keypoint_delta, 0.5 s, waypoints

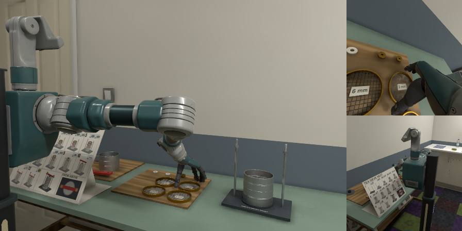R 70 384 1006, 1 100 3, 82 -2 57, 96, tips 14 -16 122, 21 105 124, 4 110 124, -12 111 119, -28 107 100. Base. Camera 416, 0 10 100, 100 -2 0

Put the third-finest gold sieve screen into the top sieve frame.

R500514500510500508491500495t501507503i500492501m500491501r500491502l500495503 B500500500
